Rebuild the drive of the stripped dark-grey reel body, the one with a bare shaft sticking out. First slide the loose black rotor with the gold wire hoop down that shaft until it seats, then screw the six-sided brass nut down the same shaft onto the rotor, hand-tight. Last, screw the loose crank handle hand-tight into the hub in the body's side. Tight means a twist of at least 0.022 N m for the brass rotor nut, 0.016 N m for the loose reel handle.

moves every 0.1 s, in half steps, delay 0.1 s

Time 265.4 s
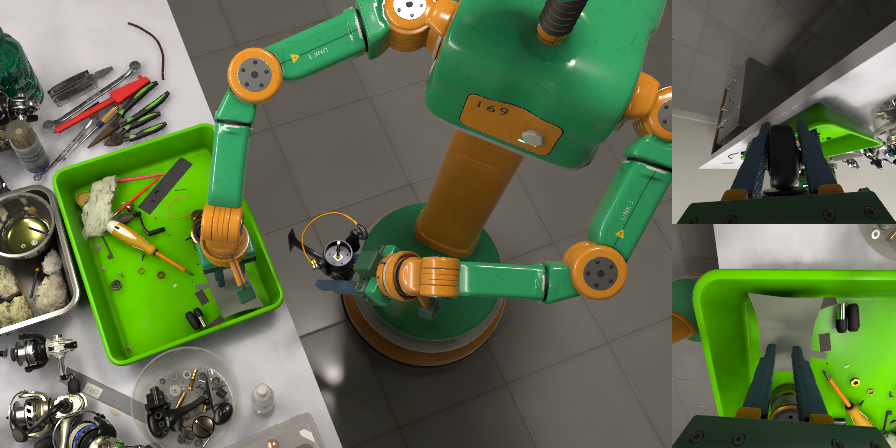C567 R482817356500600501404500471020e492732400 L518799355439574528458500409032e606748340

R502498504500508500500
R502498502
R502490502
R504478500
R506472496
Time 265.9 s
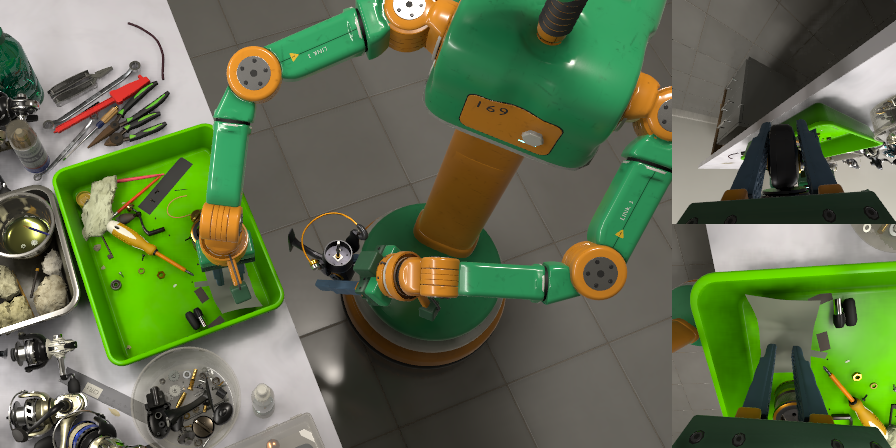C567 R482815356500600501403500476019e492731401 L518799355439574528458500409032e606748340

R505472492500498502515
R507472488500496502500
R509474485500496500526
R511476479
R510478475500498500513
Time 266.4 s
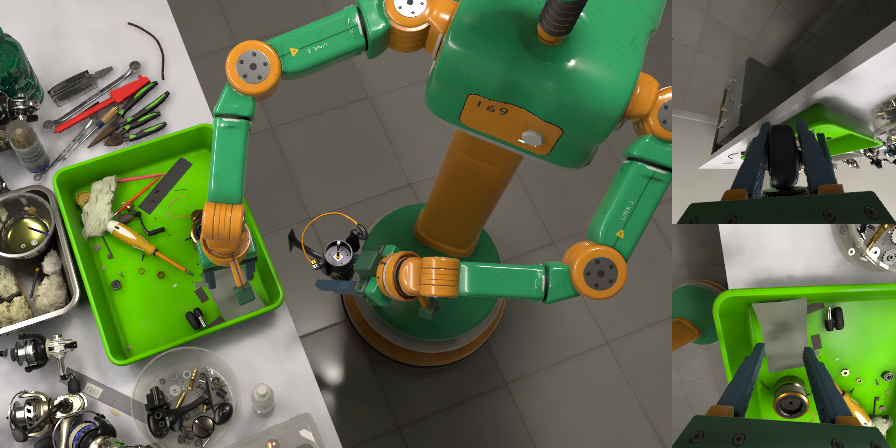C567 R483808353500600501404500473049e492729400 L518799355439574528458500409032e606748340

R512482473498496500500
R514486471498496500514
R516494467
R516498467500498500500
R511500479
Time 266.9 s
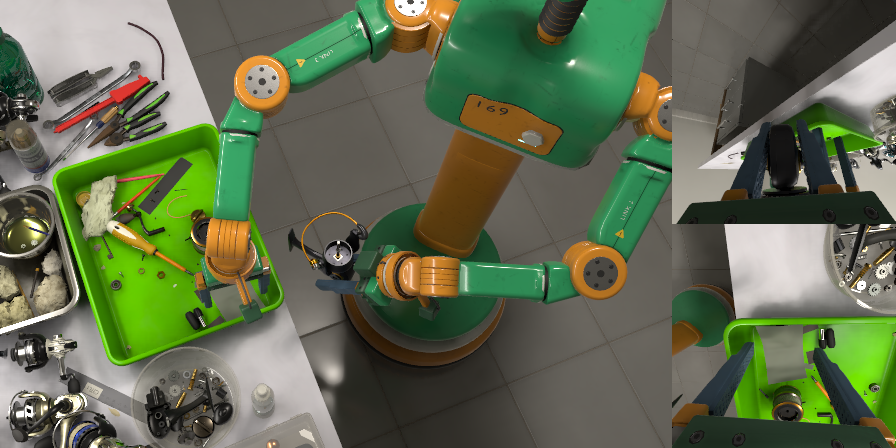C567 R485805345500600500404500471076e495729393 L518799355439574528458500409032e606748340

R506500494
hold
hold
hold
hold
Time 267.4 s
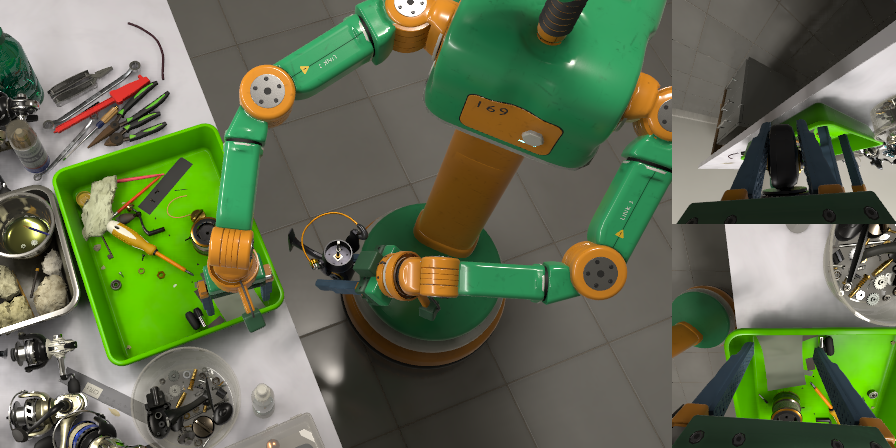C567 R486806343500600500404500470076e496729390 L518799355439574528458500409032e606748340

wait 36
R504500502500496500500
R506506504500490500497
R506508504500488500500
R506508504500488502500
R508508501500490500500
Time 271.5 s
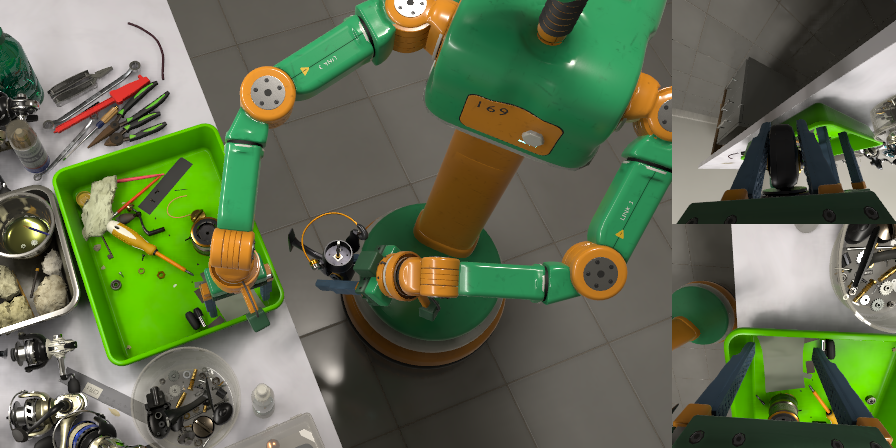C567 R487807343500600500407500463073e497730390 L518799355439574528458500409032e606748340

R508510503500492500500
R506510504500492500500
R504510504500492500500
R504508502500494500500
R504508502
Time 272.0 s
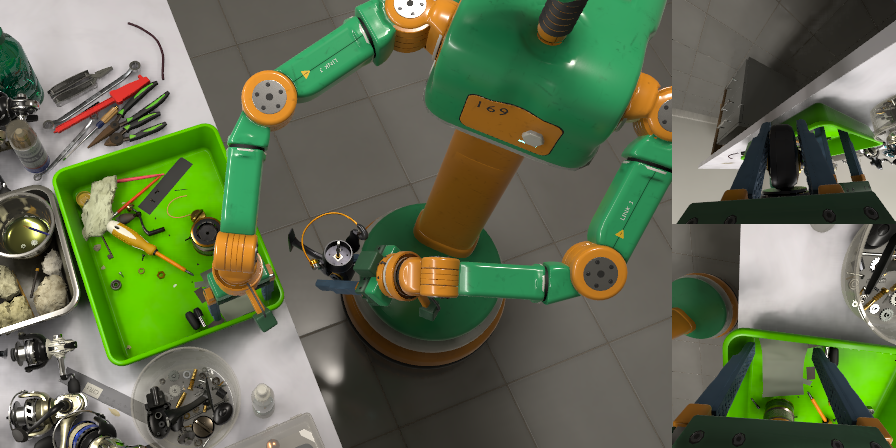C567 R487810343500600501410500457073e497731390 L518799355439574528458500409032e606748340

R504510502500498500500
R504510502
R502508502498498502500
R502508502
R500508502500498500500
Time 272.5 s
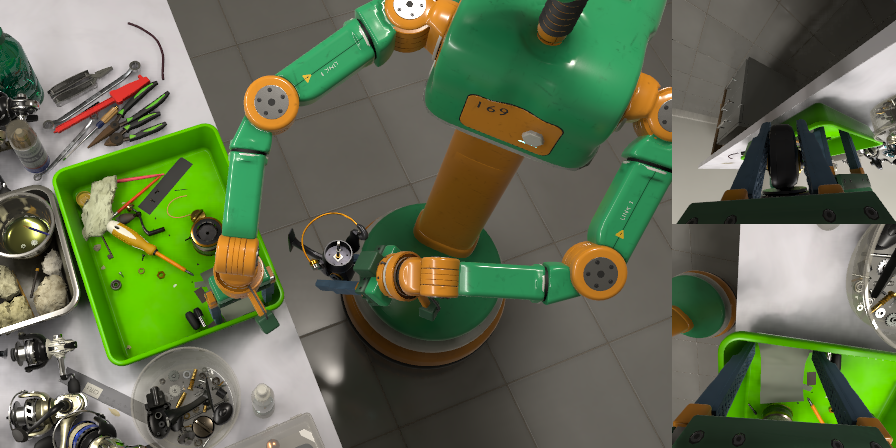C567 R487813343500600500411500455073e498733389 L518799355439574528458500409032e606748340

R500508502
R500506502
R500506502
R502504502500498500500
hold
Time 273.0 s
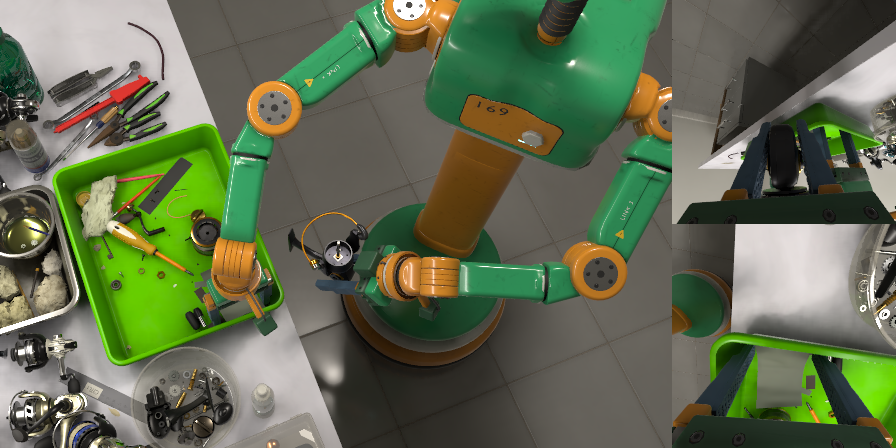C567 R487815343500600500411500455073e499734388 L518799355439574528458500409032e606748340

hold
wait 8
R502498504500500502487
hold
hold
hold
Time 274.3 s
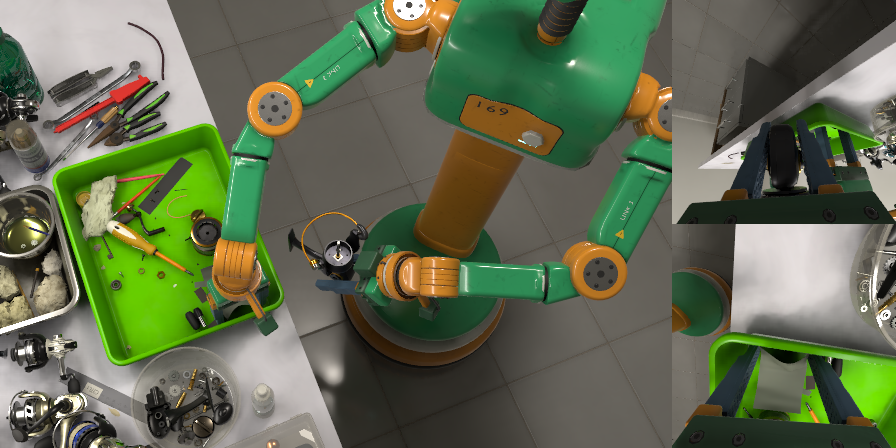C567 R487815343500600501411500454060e499735388 L518799355439574528458500409032e606748340

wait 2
R504496502
R504490504
R502484504498502500500
R502484504
R502484504
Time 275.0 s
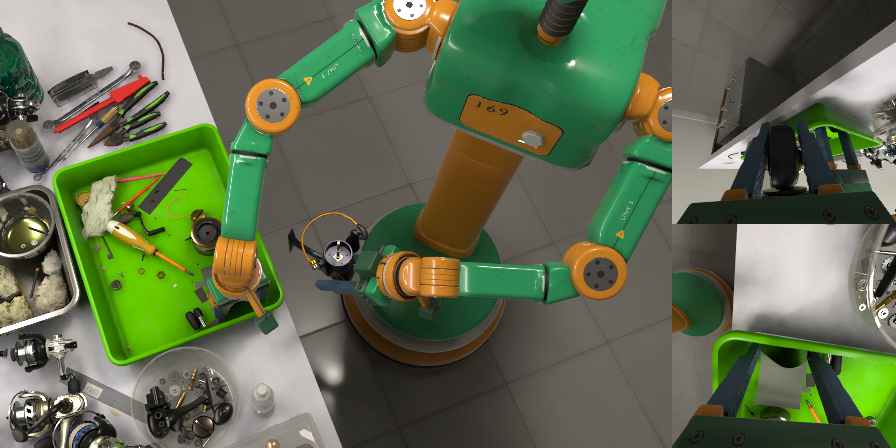C567 R487814343500600500411500455060e498734389 L518799355439574529458500409032e606748340

R502484504
R504484502
R504484504502502500500
R502488504
R502492504
